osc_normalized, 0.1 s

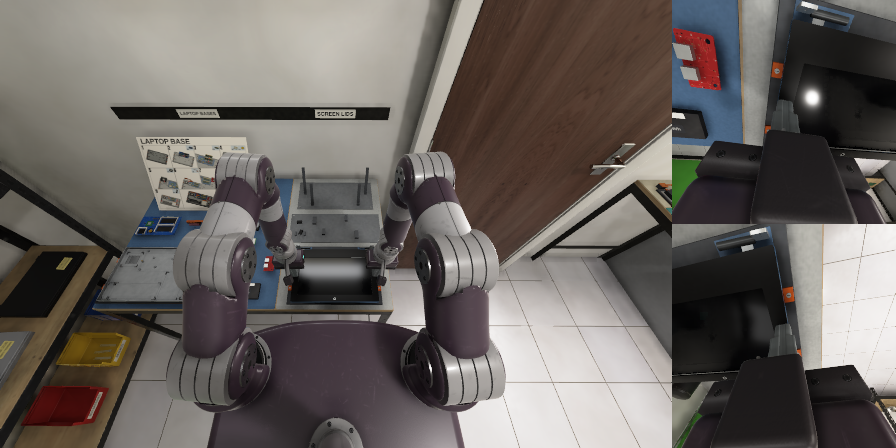R 379 -139 31, 2 7 -100, 0 -100 -7, 0. L 380 145 29, 0 -7 -100, -1 -100 7, 0. Base. Head 0 55. Camera 13 0 848, 57 0 -82, 0 -100 0

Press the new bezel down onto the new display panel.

[-0.002, 0.000, -0.012, 0.000, 0.000, 0.000, 1.00, -0.001, 0.000, -0.011, 0.000, 0.000, 0.000, 1.00, 0.000, 0.000, 0.000, 0.000, 0.000]
